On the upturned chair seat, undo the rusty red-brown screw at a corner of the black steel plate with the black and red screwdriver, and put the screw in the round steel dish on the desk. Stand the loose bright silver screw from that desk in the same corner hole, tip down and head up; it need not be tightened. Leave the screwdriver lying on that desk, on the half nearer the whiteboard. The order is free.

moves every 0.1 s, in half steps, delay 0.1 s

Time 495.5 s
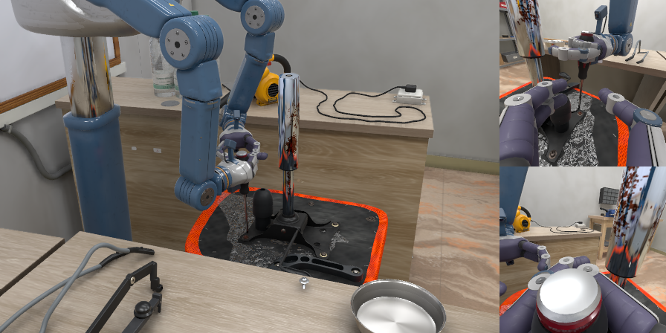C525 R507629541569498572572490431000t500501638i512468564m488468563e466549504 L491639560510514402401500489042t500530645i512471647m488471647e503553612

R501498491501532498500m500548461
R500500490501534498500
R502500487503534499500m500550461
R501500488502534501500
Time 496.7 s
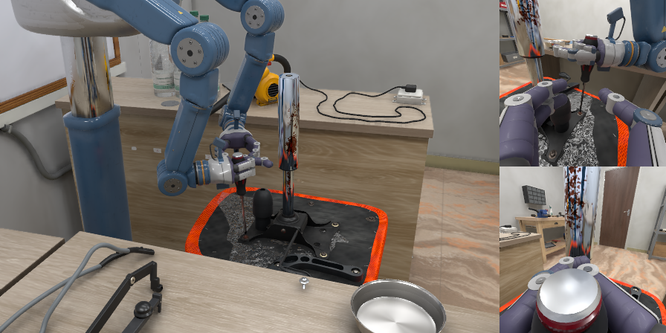C525 R510630531599496516516493401000t500501638i512468564m488468563e469554516 L491639560510514402401500489042t500530645i512471647m488471647e503553612

R497498498m500547459
Rm500550461
Rm500549462
Rt500507497m500548461
Rm500551462
R497502501m500550461
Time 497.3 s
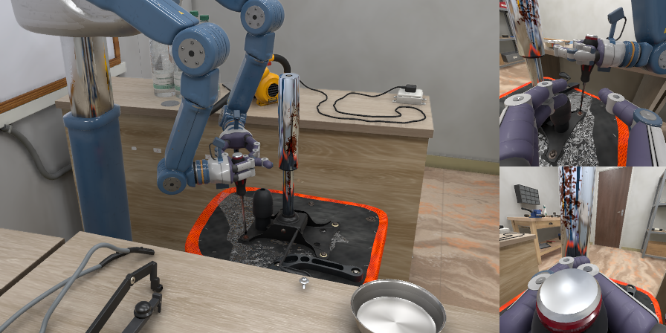C525 R510630530599496512512493401000t500501638i512468564m488468563e469555517 L491639560510514402401500489042t500530645i512471647m488471647e503553612

R499504502m500549461
R496506502m500547459
R496504502m500551461
R497504501m500549462
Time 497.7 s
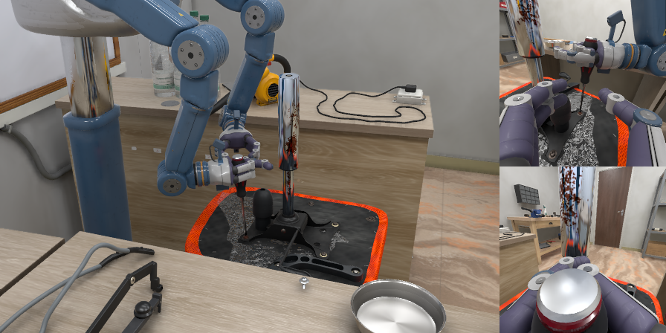C525 R510631531599496512512493401000t500501638i512468564m488468563e469556517 L491639560510514402401500489042t500530645i512471647m488471647e503553612

R499504502m500548461
R498506503m500551462
R497496501m500550461 L499498502
Rm500549461
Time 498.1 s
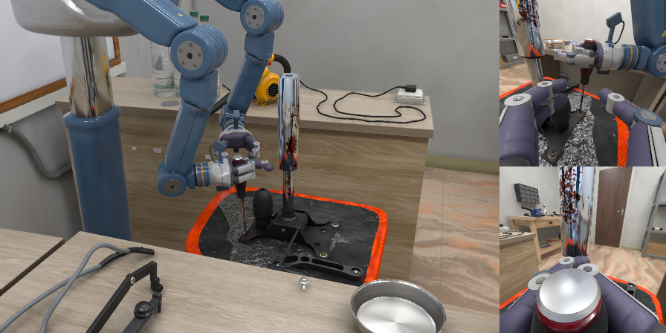C525 R510632531599497512512493401000t500501638i512468564m488468563e469555517 L491639560510514402401500489042t500530645i512471647m488471647e503553612

Rm500547459
Rm500551461
Rm500549462
Rm500548461
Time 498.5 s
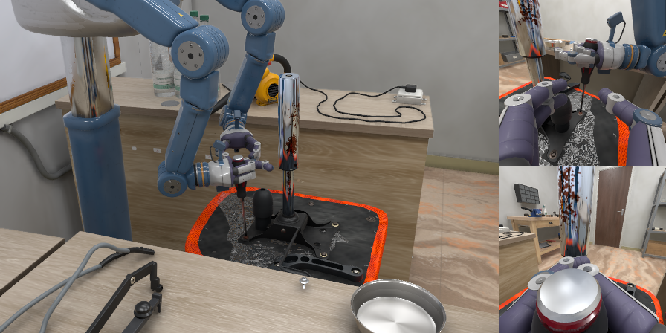C525 R510632530599496512512493401000t500501638i512468564m488468563e468556517 L491639560510514402401500489042t500530645i512471647m488471647e503553612

Rm500551462
R498500503500502500500m500550461
R499502504m500549461
R499504504500502500500m500548459
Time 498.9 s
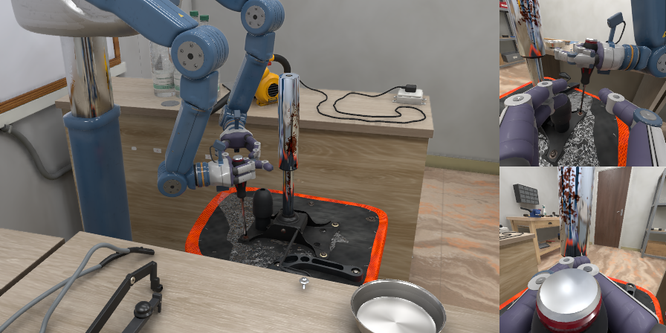C525 R510632531599496511511493401000t500501638i512468564m488468563e469556518 L491639560510514402401500489042t500530645i512471647m488471647e503553612

R499504504500502500500m500551461
R498504503500502500500m500549462 L497498501
R499504502m500548461
Rm500551462
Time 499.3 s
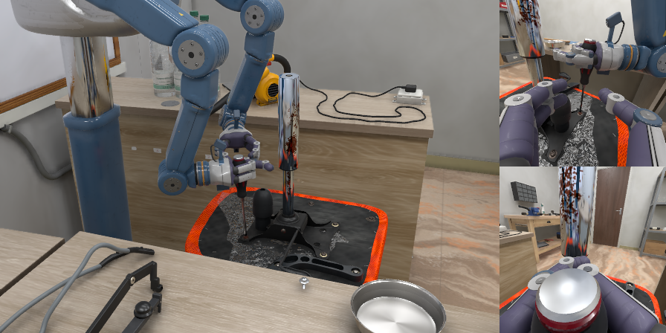C525 R510632531599497511510492401000t500501638i512468564m488468563e469556518 L491639560510514402401500489042t500530645i512471647m488471647e503553612

Rm500550461
Rm500549461
R495504507501492496500m500548459
R493506514501480496500m500551461
R490508518501472496500m500549462
